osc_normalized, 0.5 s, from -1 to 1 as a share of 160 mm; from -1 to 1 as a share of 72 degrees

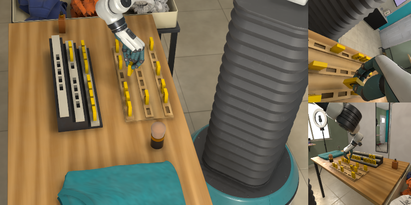R 319 -417 100, 25 4 -97, -18 98 -1, 6, tips 15 35 124, 24 57 126, 7 57 126, -10 41 58, -21 41 53. Base. Camera 1541 267 1322, -64 -30 -71, -48 87 6

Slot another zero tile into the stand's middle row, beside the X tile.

[0.146, -0.378, 0.162, 0.002, 0.004, -0.615, 1.00, 0.000, 0.000, 0.000, 0.000, 0.000, 0.000, 0.000, 0.000, 0.000, -0.005, 0.008, -0.011, -0.002, 0.007, -0.010, 0.000, 0.000, 0.000]
